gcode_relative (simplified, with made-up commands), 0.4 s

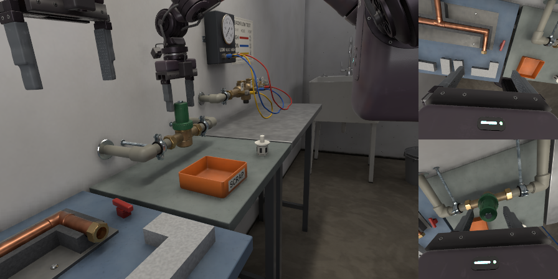R 560 -4 165, 0 -1 -100, -26 -97 1, 68. L 494 364 271, 0 0 -100, 0 -100 0, 110. Base. Camera 164 627 278, 43 -86 -28, -90 -43 -7

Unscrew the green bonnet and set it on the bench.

T1 G91 G1 X0.4 Y0.6 Z-40.8 A0.2 B-0.4 C-16.6 S68.0
T2 G91 G1 X0.4 Y-0.1 Z-0.1
